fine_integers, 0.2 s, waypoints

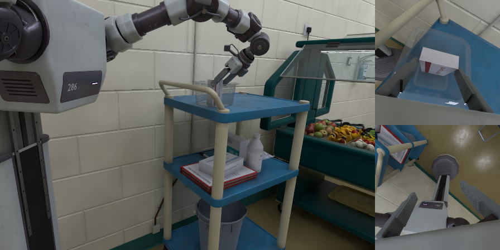R 430 -126 643, -22 22 -95, 11 -96 -24, 104. L 486 449 453, -61 38 -70, 53 85 1, 85. Camera 455 -564 528, -9 96 -26, 99 11 3
43007,-12609,64313,-28846,-1998,3098,10400,48587,44931,45293,-6453,-22695,-2846,8530

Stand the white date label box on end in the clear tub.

43012,-12622,64322,-28834,-1998,3094,10400,49696,44228,48209,-6444,-22685,-2839,8530
